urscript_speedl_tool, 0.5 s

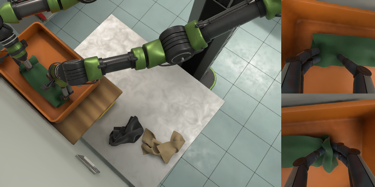R -487 956 407, -12 98 -14, -76 0 66, 12, tips 0 -16 146, 12 12 147, -12 15 147. L -335 951 299, -31 93 -20, -72 -10 68, 43, tips 0 31 145, 12 -30 146, -12 -27 147. Base. Camera 2141, 0 96 28, 100 0 0

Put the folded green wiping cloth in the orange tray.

speedl(in_tool([-0.001, 0.005, 0.000, 0.00, 0.00, 0.00]), a=5) # right
rq_move(255) # right
set_thumb([0.000, 0.000, 0.000]) # right
set_index([0.000, -0.016, -0.001]) # right
set_middle([0.000, -0.014, 0.001]) # right
speedl(in_tool([0.000, -0.011, 0.000, 0.00, 0.00, 0.00]), a=5) # left
rq_move(162) # left
set_thumb([0.000, 0.000, 0.000]) # left
set_index([0.000, 0.000, 0.000]) # left
set_middle([0.000, -0.007, -0.001]) # left
set_base([0.000, 0.000, 0.000])
